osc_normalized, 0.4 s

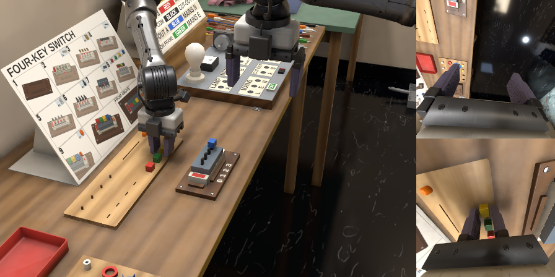R 287 -326 830, 0 0 -100, 0 100 0, 25. L 477 -39 1141, 0 0 -100, 0 100 0, 94. Base. Camera 1263 150 1528, -80 -29 -53, -35 94 0

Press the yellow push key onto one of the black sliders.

[0.001, 0.000, -0.022, 0.000, 0.000, 0.000, 0.99, 0.000, 0.000, 0.000, 0.000, 0.000, 0.000, -1.00, 0.000, 0.000, 0.000]
